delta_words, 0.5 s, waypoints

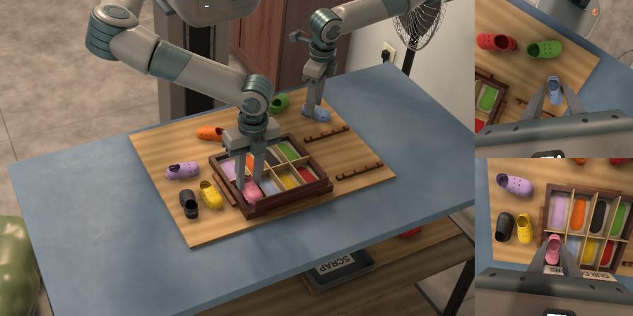R 67 1056 1072, -1 100 0, 90 0 43, 33. L 256 1074 1401, 0 100 0, 45 0 89, 46. Base. Camera 1118, 3 68 74, 100 -4 0

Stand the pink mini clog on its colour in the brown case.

R down 8 tipaway 0 close 5 L down 4 away 1 tipaway 0 B500500500
